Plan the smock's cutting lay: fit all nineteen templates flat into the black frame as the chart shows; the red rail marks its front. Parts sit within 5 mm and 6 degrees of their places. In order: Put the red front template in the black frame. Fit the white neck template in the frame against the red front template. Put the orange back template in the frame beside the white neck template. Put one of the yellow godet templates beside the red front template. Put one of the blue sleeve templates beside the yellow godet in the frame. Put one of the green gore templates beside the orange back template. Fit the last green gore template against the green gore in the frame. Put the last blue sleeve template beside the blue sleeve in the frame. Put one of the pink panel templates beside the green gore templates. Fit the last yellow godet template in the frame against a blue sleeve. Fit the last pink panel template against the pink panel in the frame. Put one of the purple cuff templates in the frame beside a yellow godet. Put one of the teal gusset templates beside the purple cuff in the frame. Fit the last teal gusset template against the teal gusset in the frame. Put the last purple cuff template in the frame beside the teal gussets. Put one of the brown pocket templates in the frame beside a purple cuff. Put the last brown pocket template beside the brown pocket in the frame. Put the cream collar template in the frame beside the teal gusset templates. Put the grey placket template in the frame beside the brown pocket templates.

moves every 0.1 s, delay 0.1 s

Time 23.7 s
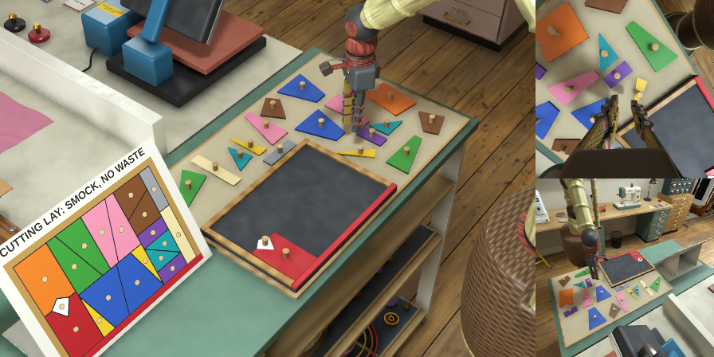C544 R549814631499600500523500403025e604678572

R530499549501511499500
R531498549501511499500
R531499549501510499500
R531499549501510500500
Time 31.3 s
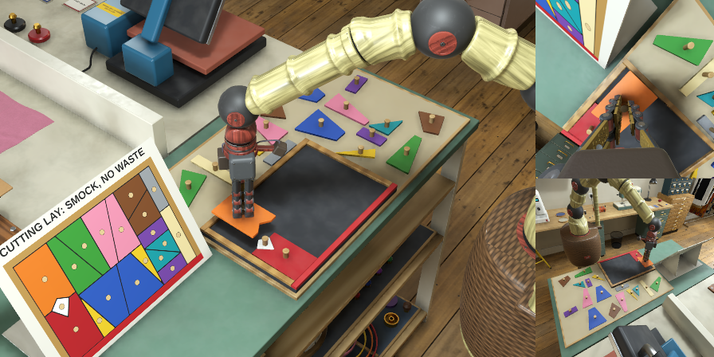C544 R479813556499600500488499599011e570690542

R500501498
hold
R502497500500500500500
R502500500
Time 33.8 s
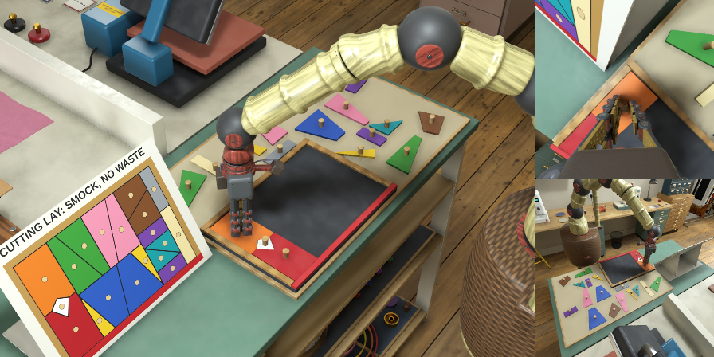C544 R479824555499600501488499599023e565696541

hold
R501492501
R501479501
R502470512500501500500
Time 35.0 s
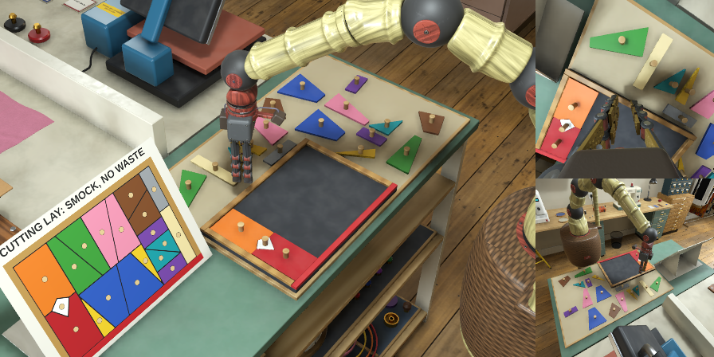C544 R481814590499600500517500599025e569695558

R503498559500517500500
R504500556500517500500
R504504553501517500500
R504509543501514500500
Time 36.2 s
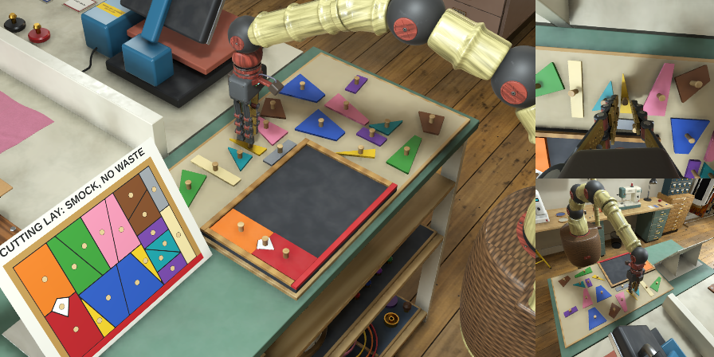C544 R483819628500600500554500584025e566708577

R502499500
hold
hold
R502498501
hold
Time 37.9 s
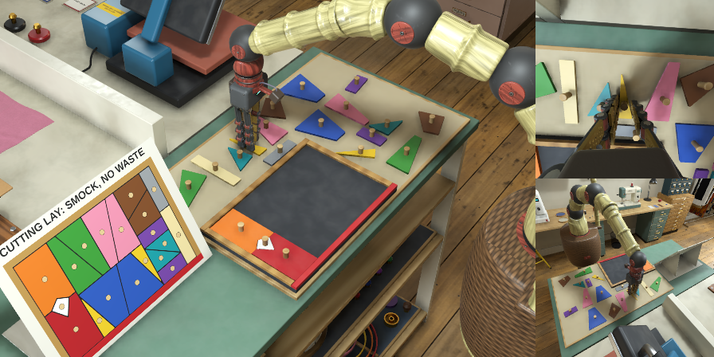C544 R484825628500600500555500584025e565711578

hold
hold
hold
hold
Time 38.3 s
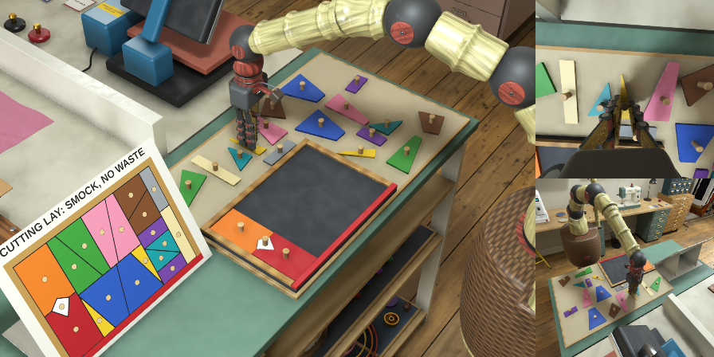C544 R484825628500600500555500584013e565711578

hold
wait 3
R502497500
hold
hold
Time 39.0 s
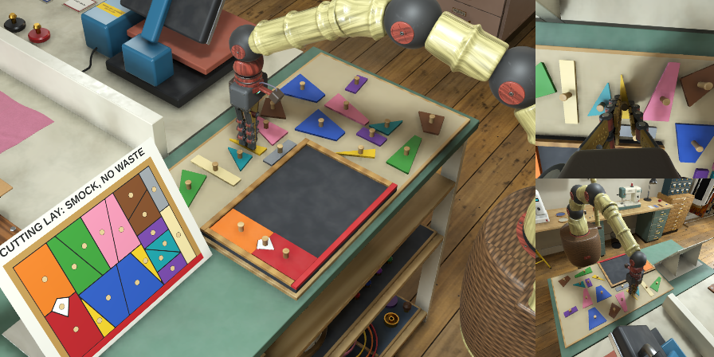C544 R484825628500600500555500584012e565711578

hold
R502485499
R502471497
R507461486
R513465472
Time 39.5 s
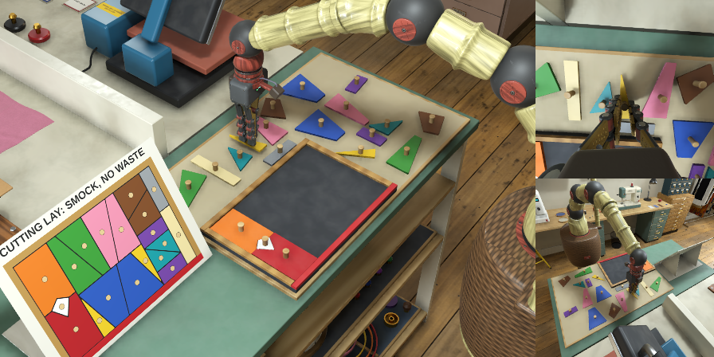C544 R484820628499600501555500584012e567707577

R518476459
R520488451
R522497448499500500500
R522498448
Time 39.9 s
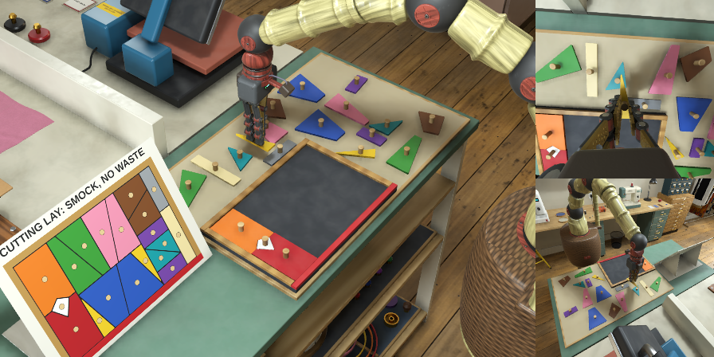C544 R490810612499600501555500583012e574694568

R523498448
R522497448
R522498448499501500500
R522498448
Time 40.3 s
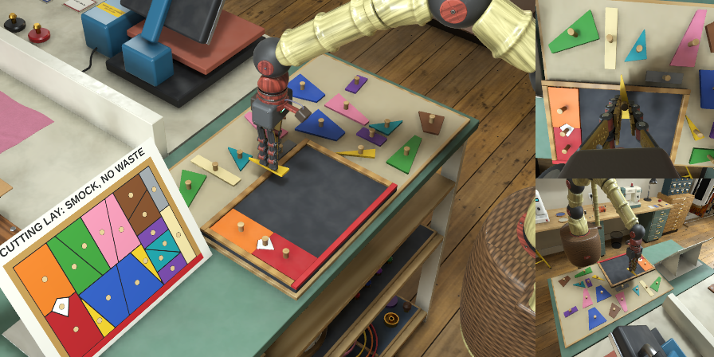C544 R498810591498600501555500583012e581685556

R523498448
R522498448
R522499448
R522499448
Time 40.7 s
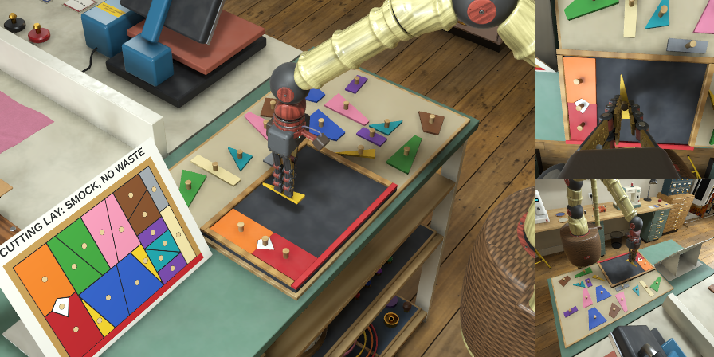C544 R506810569498600501556501583012e588678546

R521501451499501500500
R519503456
R515508467
R510510479
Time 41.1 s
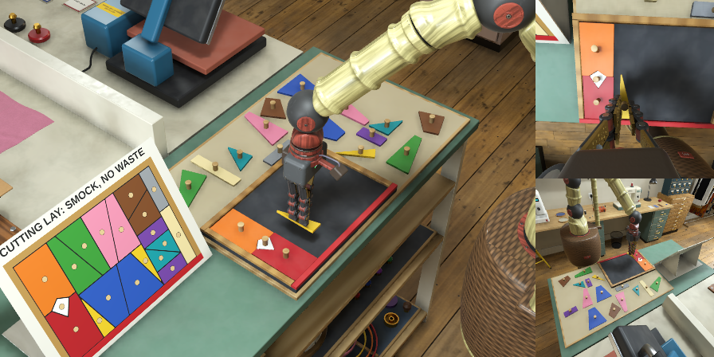C544 R513811548498600501557501582012e593675537

R504507491
R502502498500500500500
hold
R502497500
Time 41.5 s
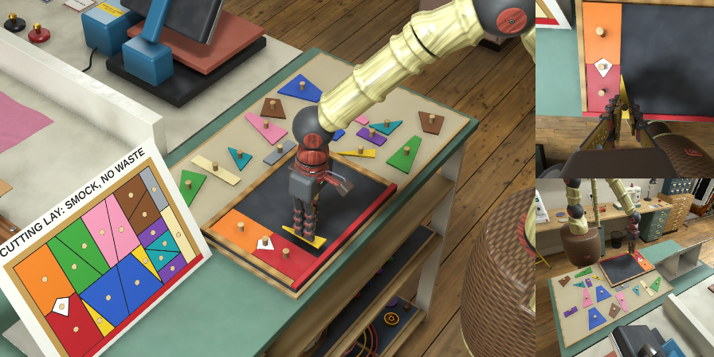C544 R515815543498600500557501582012e593675535

hold
hold
R501507500
R501514501499500500500
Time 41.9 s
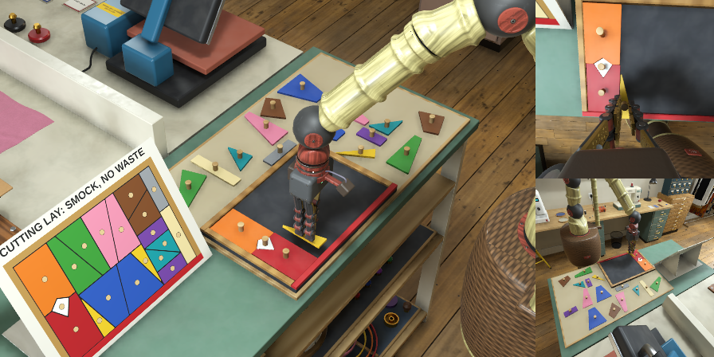C544 R515815543498600500556501583012e593675535

R502516501
R501511501
R502507500
R502503499
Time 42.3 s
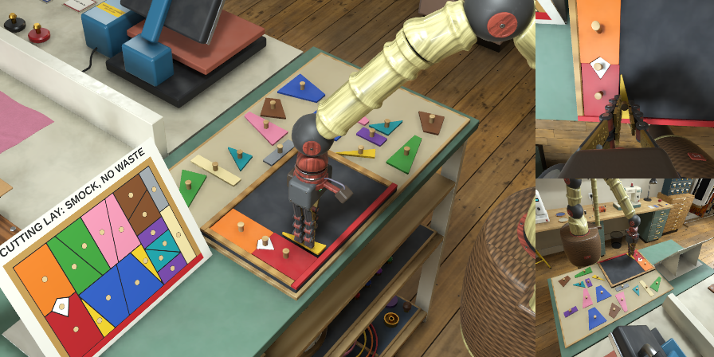C544 R515821543499600499556501583012e590678536

R501500497
R501500496
R501500497
R501501499
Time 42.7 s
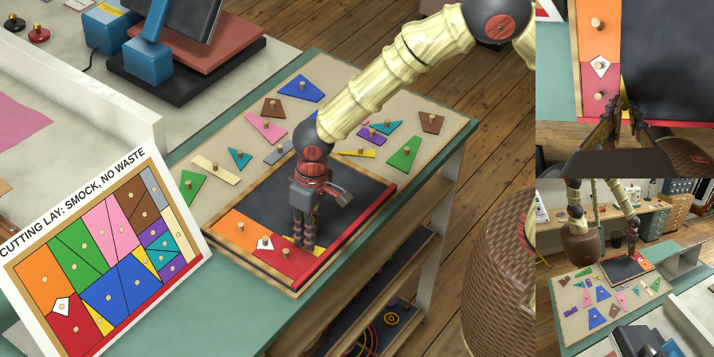C544 R515822542498600500557501582012e589678535

hold
hold
R502500500500500500513
hold
hold
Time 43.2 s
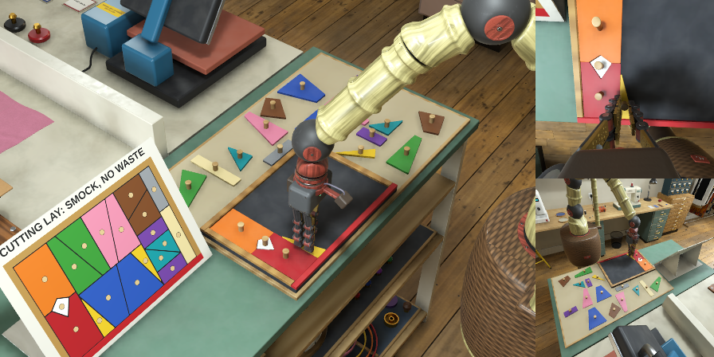C544 R515823542498600500557501582012e589679535

hold
hold
hold
hold
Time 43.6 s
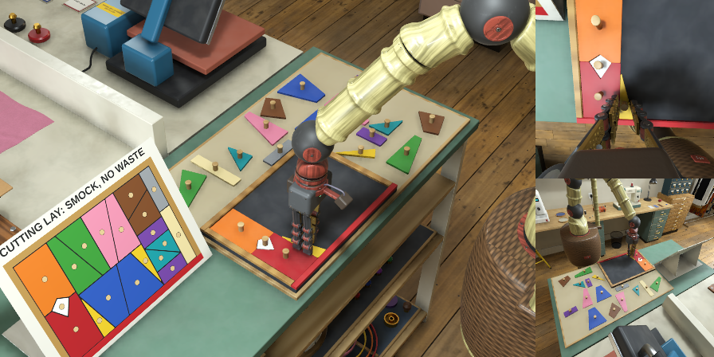C544 R515823542498600500557501582025e588679535

hold
R502496500
R502486502
R502475508
R503474525
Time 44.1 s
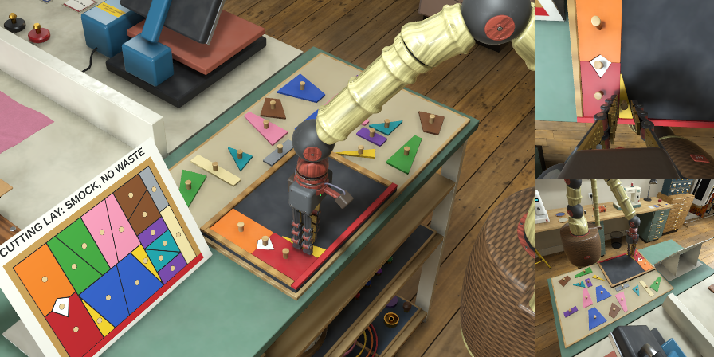C544 R515821542498600500557501582026e590678535

R506482542500502500500
R507491553500503500500
R506496555500505500500
R506499555500505499500
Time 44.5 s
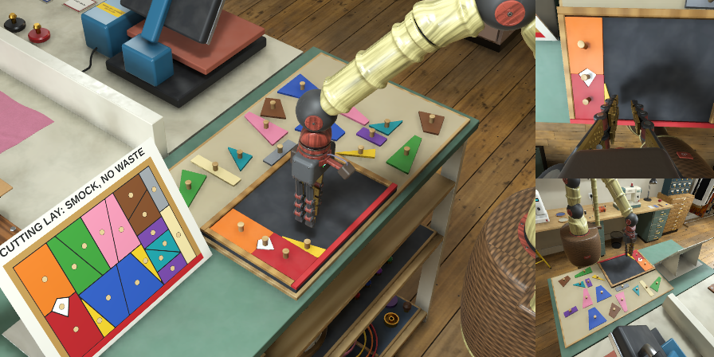C544 R517814557498600499558502581026e594675541

R506499555501506499500
R507498556501506500500
R508499556501506500500
R507498556501506500500
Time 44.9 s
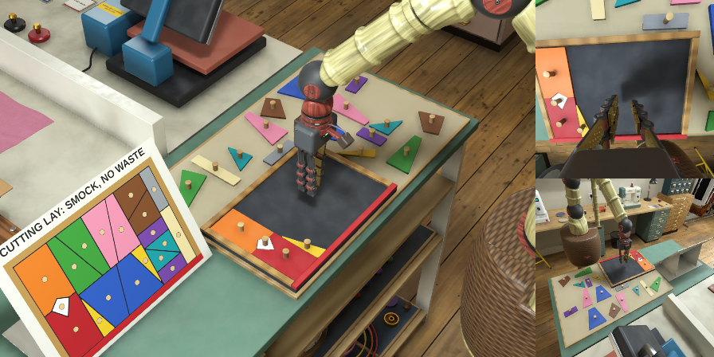C544 R520814579499600499565502576026e594676551

R507499556501506500500
R506499556501506500500
R507499555501506500500
R507498555501506499500
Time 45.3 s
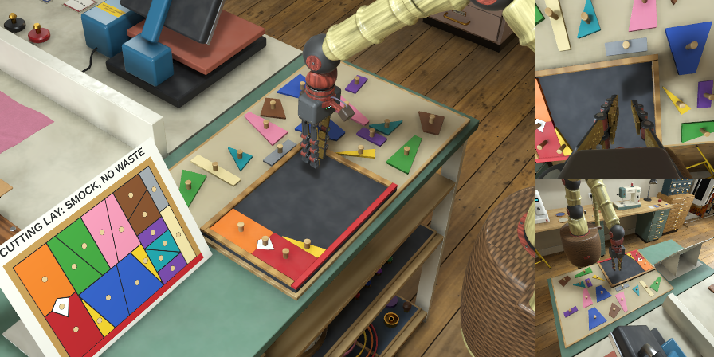C544 R523814602498600499571502571026e594679561

R507499556502506499500
R506499556502506500500
R506499555501506500500
R507502552501505500500
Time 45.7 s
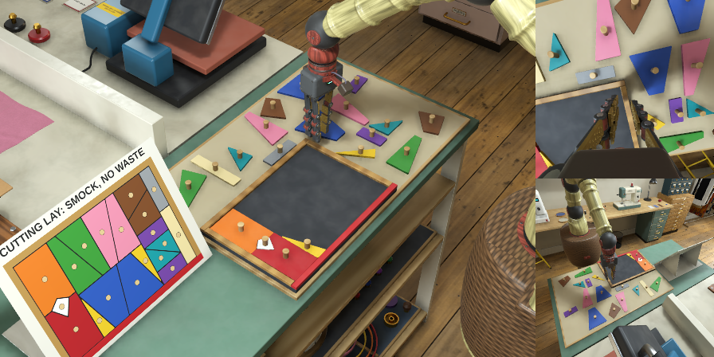C544 R526814625499600500577501564026e593684573

R506507547501504500500
R505512534501503500500
R503513520501502500500
R502509508
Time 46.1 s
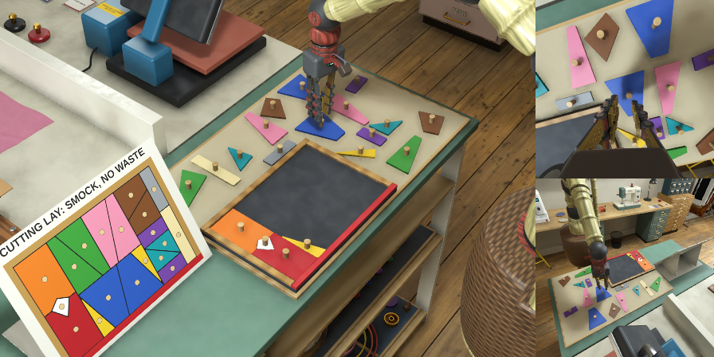C544 R528817644500600499581501559026e591690583

hold
hold
hold
hold
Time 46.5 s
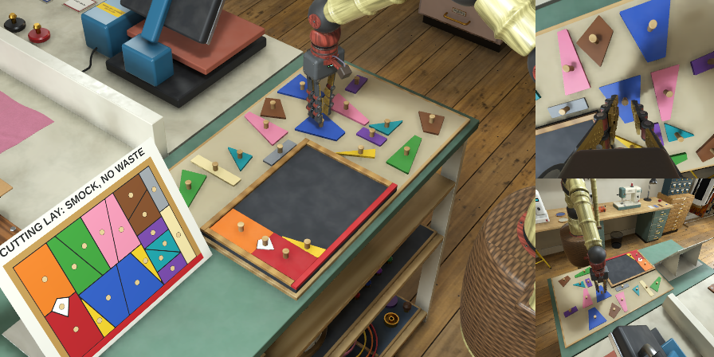C544 R528819647500600500581500559026e591692585

hold
R501499500
R501499500
hold
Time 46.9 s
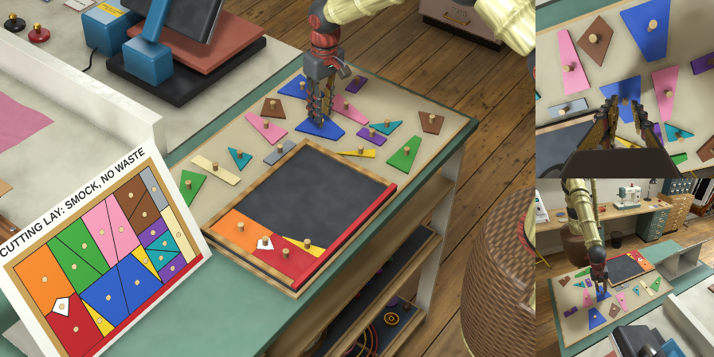C544 R528820647500600500581500559026e591692585

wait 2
R502505500
R502512501
R503514500500501500500
R501510501
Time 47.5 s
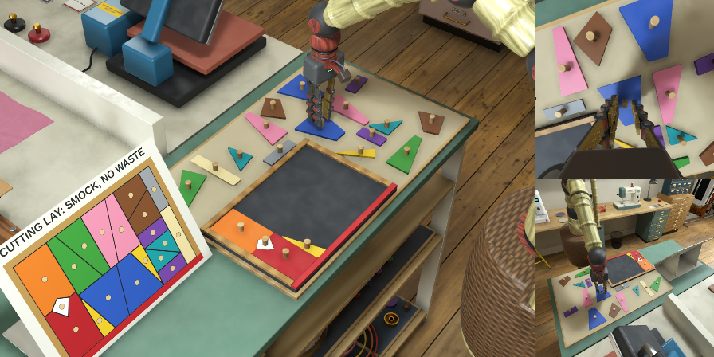C544 R528823647500600500581500559026e590694586

R502504500
hold
hold
R501498499500500500475
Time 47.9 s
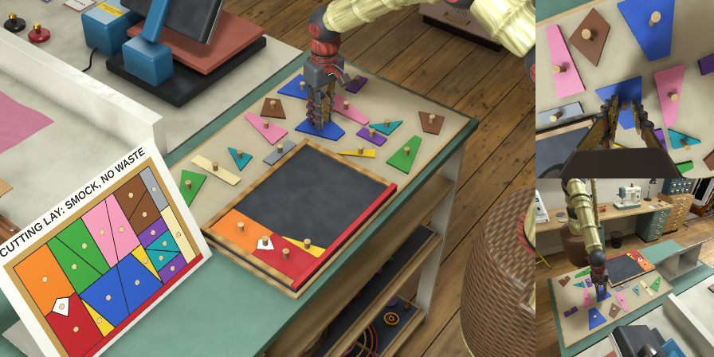C544 R529825647500600500581500558026e589695586

R501499500
hold
hold
hold
hold
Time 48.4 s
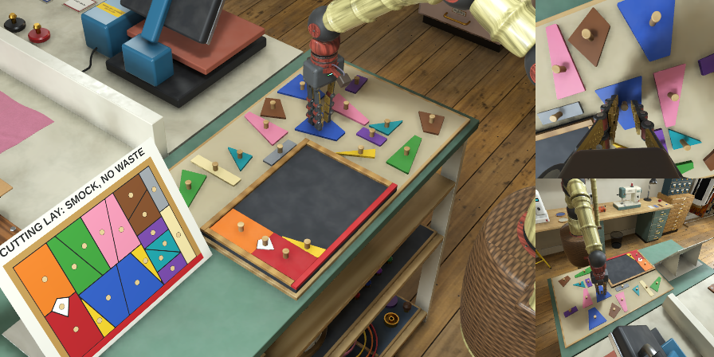C544 R529826647500600500581500558026e589695587

hold
hold
hold
hold
hold
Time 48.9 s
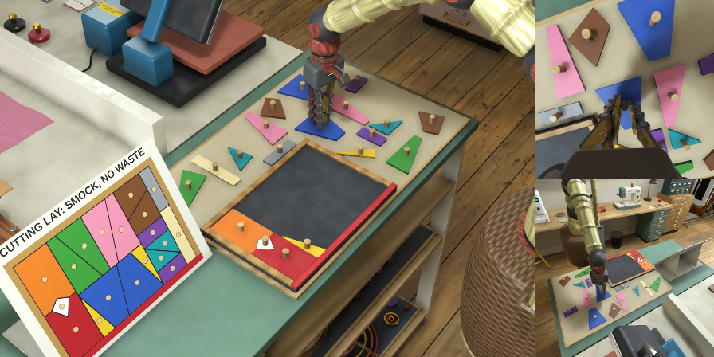C544 R529826647500600500581500558014e589695587

hold
hold
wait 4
R501497500
hold
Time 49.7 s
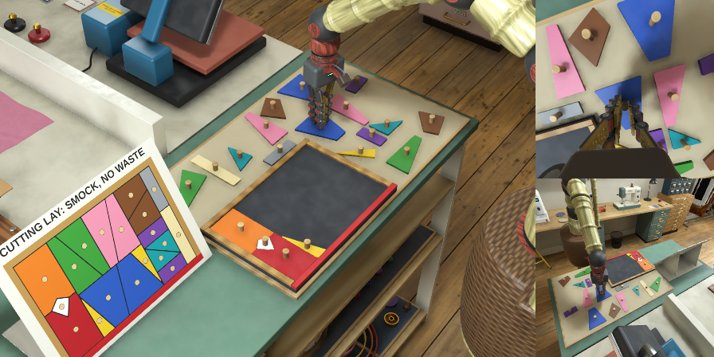C544 R529826647500600500581500558012e589695587

hold
hold
R502485500
R502471497
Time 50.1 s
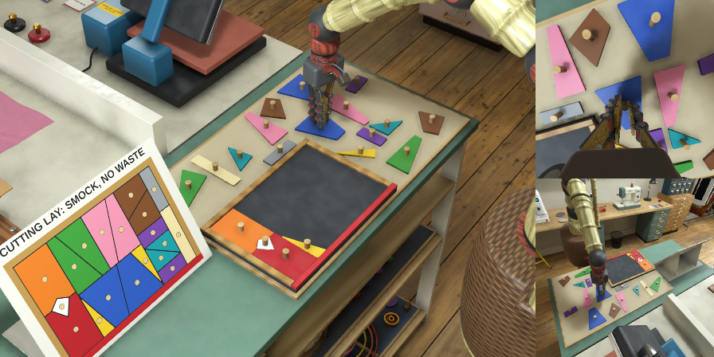C544 R528825647500600500581500558012e589695586

R500462484
R499466468
R496476454
R495488447499500500500
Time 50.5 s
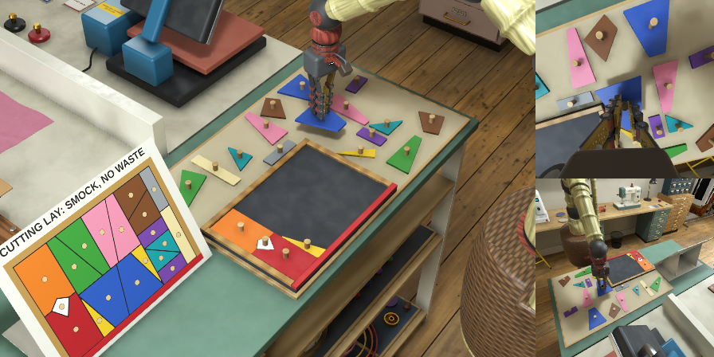C544 R528813641499600501581500558012e593687580

R495497443
R495499443
R495498443499501501500
R496498443
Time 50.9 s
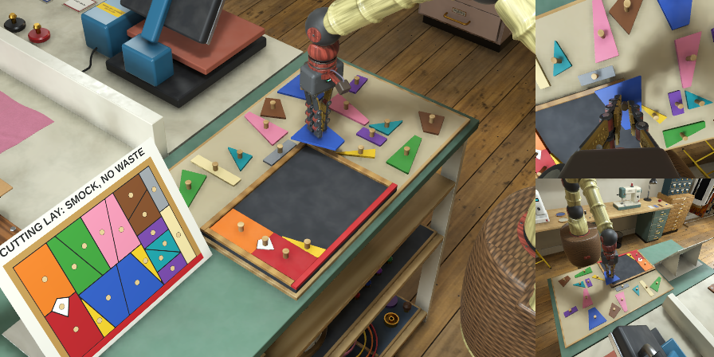C544 R525811618500600501581500558012e594680568

R496498444
R496499443
R495498443
R495498443
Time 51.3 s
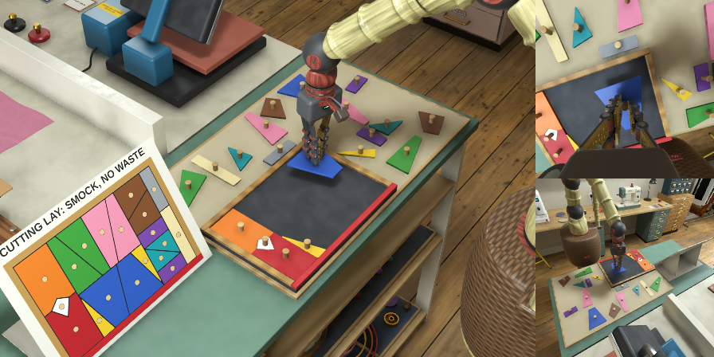C544 R522811595499600501582501557012e595676556

R496498443499501500500
R496499444
R496501447
R496504452499500501500
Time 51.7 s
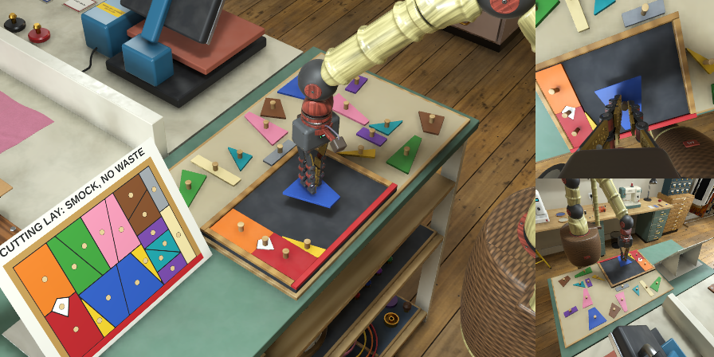C544 R519811571499600501582500557012e596674546

R497508464
R499510477
R500507490
R501501497
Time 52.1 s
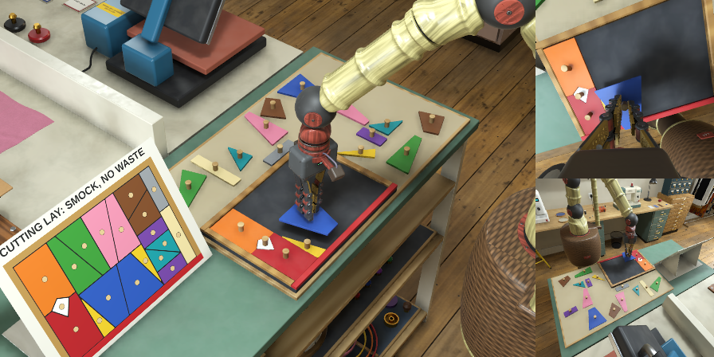C544 R517814556498600501582501557012e594675540

hold
R502498500
R502500500
R501507500499501500500
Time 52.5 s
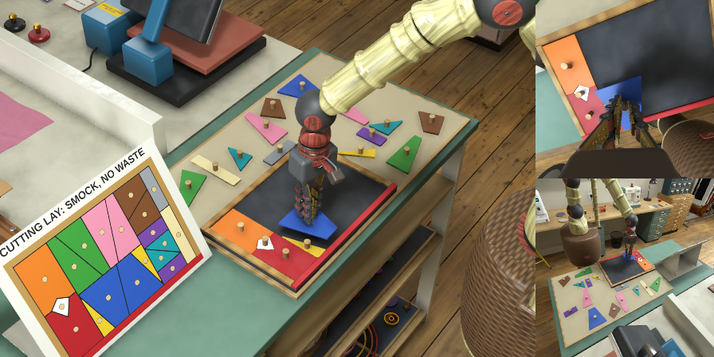C544 R517815555498600500582502557012e594675540

R501513500
R501515500
R501511500
R502506500
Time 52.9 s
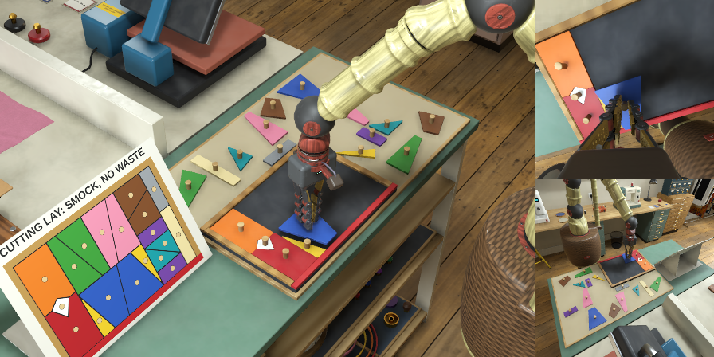C544 R516820555498600499583502556012e591677541

R501502500
R501501498
R501500496
R502500497
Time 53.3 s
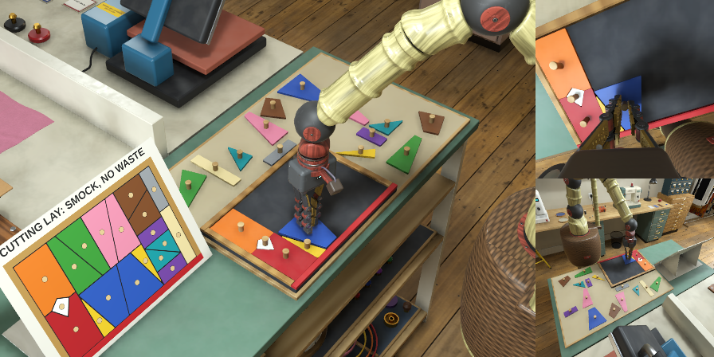C544 R516822555498600499583502556012e590679541

R502500499
R502500500
hold
hold
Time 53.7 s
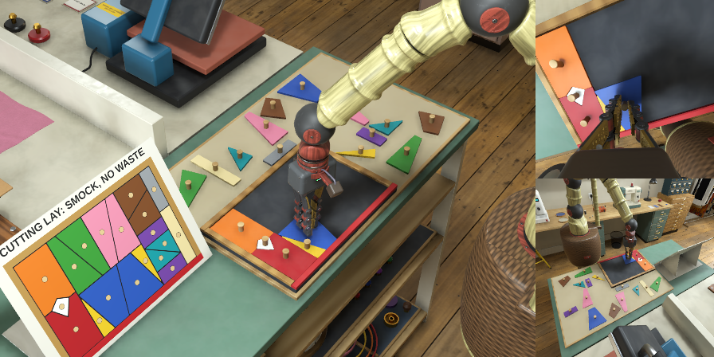C544 R516823554498600499583502556012e589679541

R502500500500500500513
hold
hold
hold
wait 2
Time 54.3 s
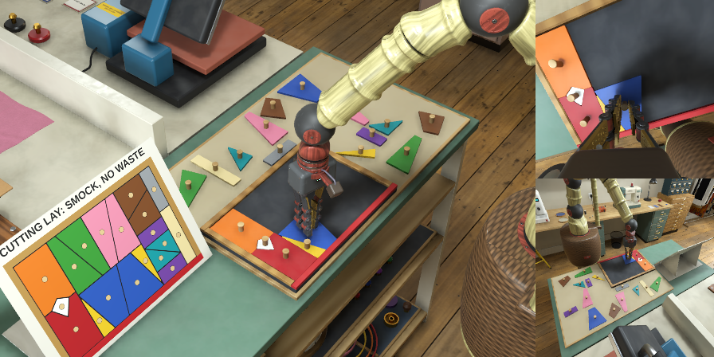C544 R516823554498600499583502556016e589679541

hold
hold
R502496500
R503486502
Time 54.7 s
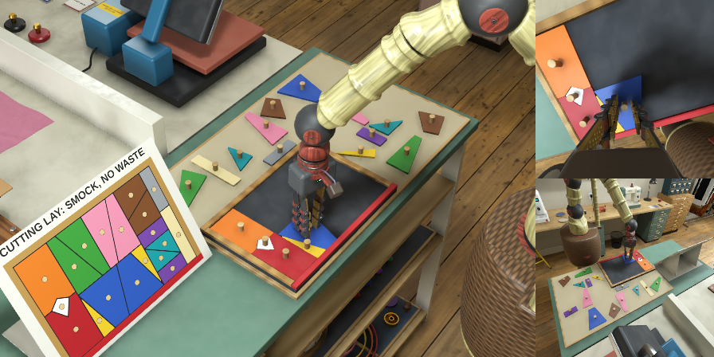C544 R516823554498600499583502556025e589679541

R506476505
R516474517
R528481529
R536490538
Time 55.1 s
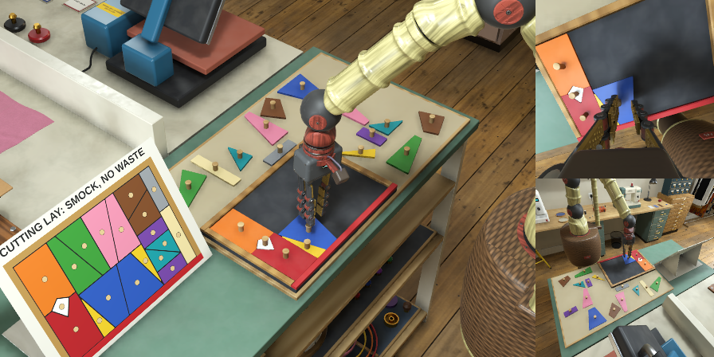C544 R521815558498600499583502556025e595675541

R538495540500500499500
R538498540
R537499540
R538499540
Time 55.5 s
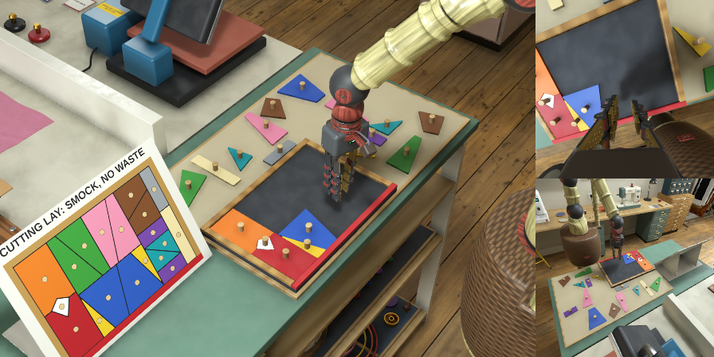C544 R536814574498600499583502556025e605671546

R538499540
R538499540
R538499540
R538499541
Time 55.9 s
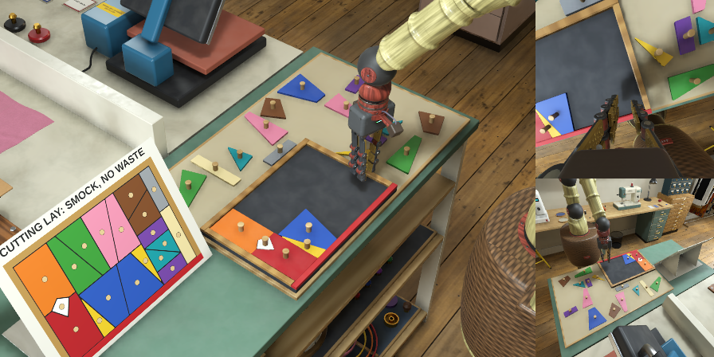C544 R552814590498600499583503556025e612669551

R539499541
R539499541
R538500540
R535504538
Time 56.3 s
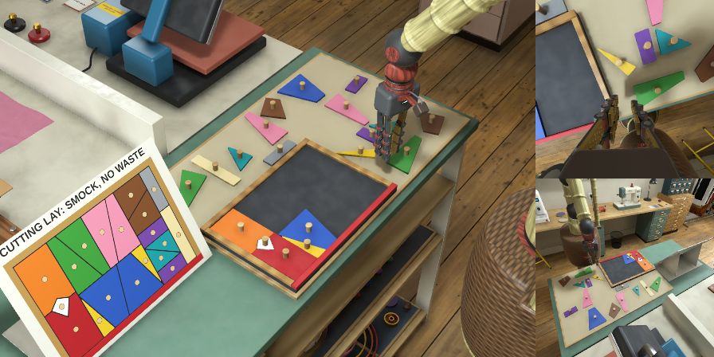C544 R568814606498600498583503556025e619669556

R531508534
R523512525
R515514515
R507510506
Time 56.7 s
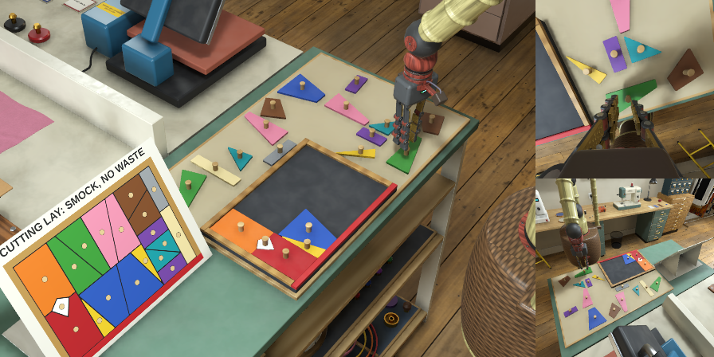C544 R579818618498600499583502556025e621670563

hold
hold
hold
hold
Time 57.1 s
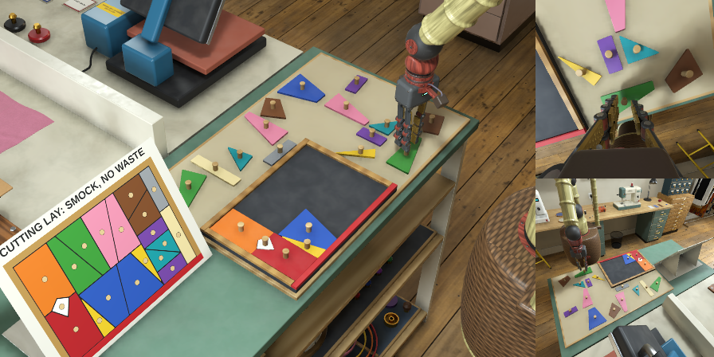C544 R580820619499600499583501556025e621671565

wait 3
R501499500
hold
hold
R500506499501500499500
R500512499
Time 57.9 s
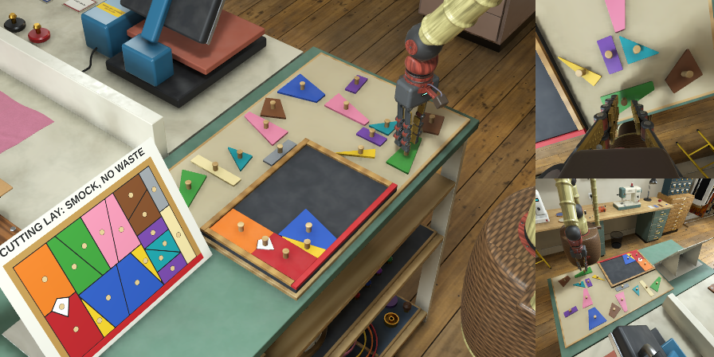C544 R580820619499600500583501556025e621672565

R500514499
R500510500
hold
hold
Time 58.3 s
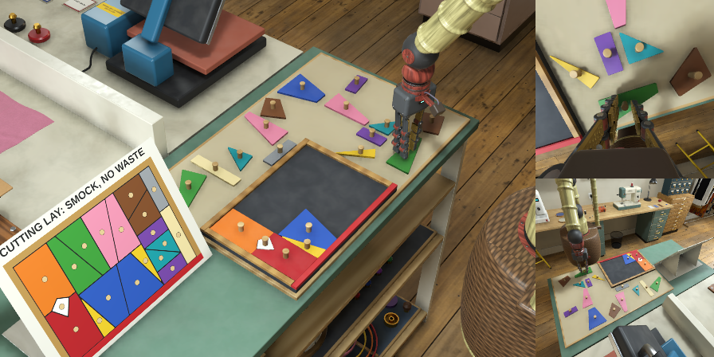C544 R579826619500600500583500556025e618674568

hold
R501499500500500500475
hold
hold
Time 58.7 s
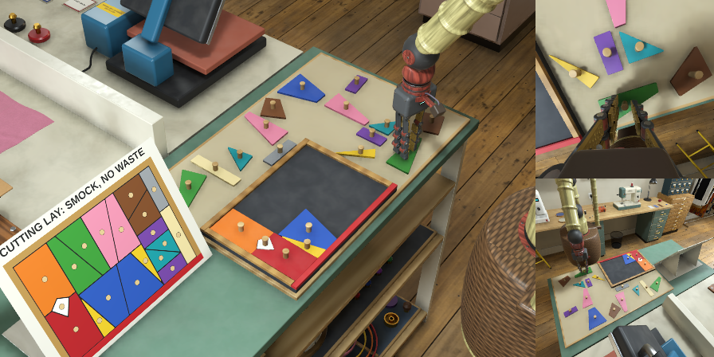C544 R579826619500600500583500556025e618674568

hold
hold
hold
hold
